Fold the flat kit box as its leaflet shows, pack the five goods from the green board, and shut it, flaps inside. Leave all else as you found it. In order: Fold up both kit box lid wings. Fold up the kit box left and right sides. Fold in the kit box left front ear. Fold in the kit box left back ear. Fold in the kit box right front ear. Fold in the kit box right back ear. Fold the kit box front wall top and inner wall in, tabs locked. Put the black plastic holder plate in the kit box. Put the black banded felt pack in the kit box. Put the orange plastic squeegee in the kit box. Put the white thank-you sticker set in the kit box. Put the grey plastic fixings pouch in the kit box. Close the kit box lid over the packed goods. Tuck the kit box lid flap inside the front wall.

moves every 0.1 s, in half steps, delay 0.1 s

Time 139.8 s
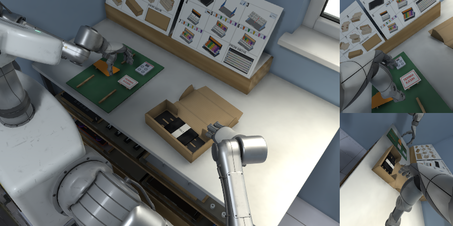C551 R551737409524594524439495579104t507474626i525629624m507629625r488629621e545708294 L448741519506600497434502425084t510499634i525399635m507399635r489399631e346659489

L419498579t500499500i500501500e466462484
L419500579502496498500e472466485
L437498562502496498500
L467498529
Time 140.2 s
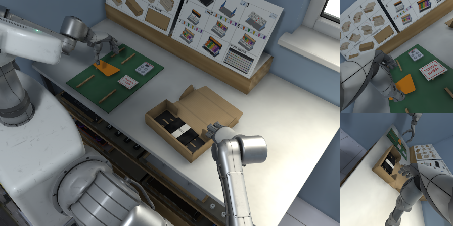C551 R551737409524594524439495579104t507474626i525629624m507629625r488629621e545708294 L433741534508600498436503423083t511499634i525400635m507399635r489399631e340651486

L491498505
hold
hold
hold
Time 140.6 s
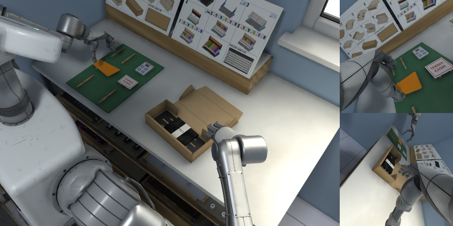C551 R551737409524594524439495579104t507474626i525629624m507629625r488629621e545708294 L431741535507600498437503423083t511499634i525400635m507399635r489399631e339651485

L501530494
L503564492500498500500
L503578492
L503570494
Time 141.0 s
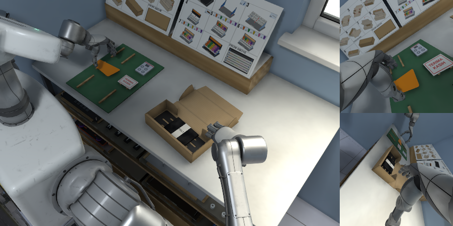C551 R551737409524594524439495579104t507474626i525629624m507629625r488629621e545708294 L432752535507600498437503422083t511499634i525400635m507399635r489399631e341660485

L501556494
L501540496
L498520498
hold
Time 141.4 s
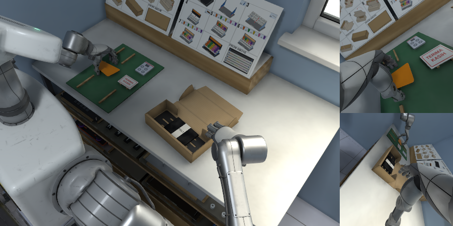C551 R551737409524594524439495579104t507474626i525629624m507629625r488629621e545708294 L432761534507600498437503422083t511499634i525400635m507399635r489399631e342668485

L498500498
Lt501496500i500503500m500503500r500503500
Lt501492500i500507500m500507500r500507500
Lt502489501i500510500m500510500r500509500
Lt502486501i500510500m500511500r500510500
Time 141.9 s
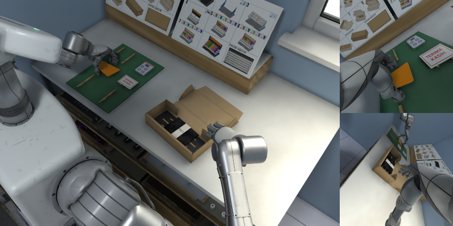C551 R551737409524594524439495579104t507474626i525629624m507629625r488629621e545708294 L432761534507600498437503422077t511497633i525405635m507404635r489404631e342668485

Lt502487501i500510500m500511500r500510500
Li500510500m500511500r500511500
Lt502489500i500505500m500505500r500505500
Li500504500m500504500r500505500
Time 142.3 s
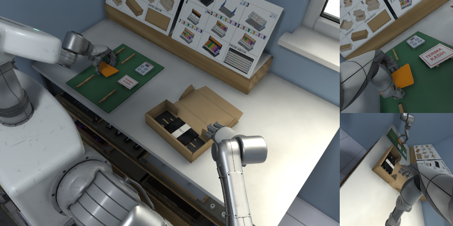C551 R551737409524594524439495579104t507474626i525629624m507629625r488629621e545708294 L432761534507600498437502422058t512492634i525418635m507418635r489417631e342667485

Lt502489500
Lt500498500r500505500
Lt500493499i500504499m500502499r500505500
Lt500488499i500506499m500503499r500502500
L500494498t501487499
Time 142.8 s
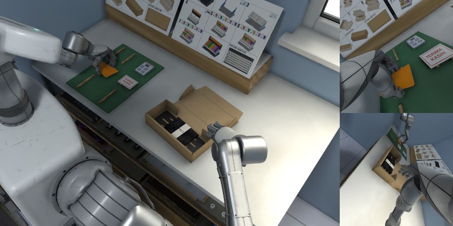C551 R551737409524594524439495579104t507474626i525629624m507629625r488629621e545708294 L432761534507600498437503422055t512492634i525420635m507420635r489422632e342668485

L500482498t501485500i500506500m500504500r500502499
L500468500t501486499i499507499
L500454498t501487499m500505499
L501460496t501487500i499508499r500501500
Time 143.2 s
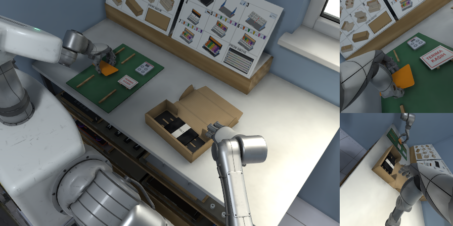C551 R551737409524594524439495579104t507474626i525629624m507629625r488629621e545708294 L432757535507600498437503422054t512490634i525420636m507420636r489421631e341664485

L501478496t501486500
L498494498t501486499
Lt501486499
Lt501486499
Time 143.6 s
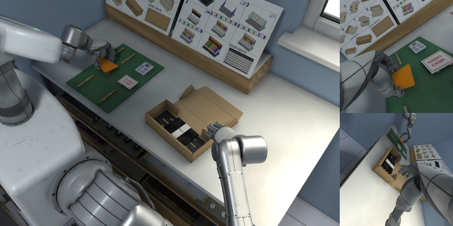C551 R551737409524594524439495579104t507474626i525629624m507629625r488629621e545708294 L432753534507600498437503422053t512490634i525421636m507421635r489421632e340662485

Lt501486499
L503492494t500486499
L523466475t500486499e505480507
L544440455500502500500t500486499e512470512
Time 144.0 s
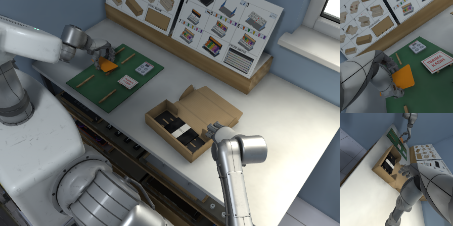C551 R551737409524594524439495579104t507474626i525629624m507629625r488629621e545708294 L434751533508600498437503422053t512490634i525421636m507421635r489421632e341660485

L562438438t500486499e516480513
L572454425498504502500t500486499e529500517
L577474420498504502500t500486499
L579486420498504502500t500486499
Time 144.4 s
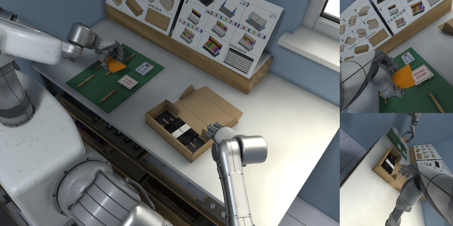C551 R551737409524594524439495579104t507474626i525629624m507629625r488629621e545708294 L448741519507600498436503424053t512490634i525421636m507421635r489421632e346659488

L577496420498504502500t500486499
L577498420498504502500t500486499
L579498418498504500500t500486499e568552518
L579498418498504500500t500486499
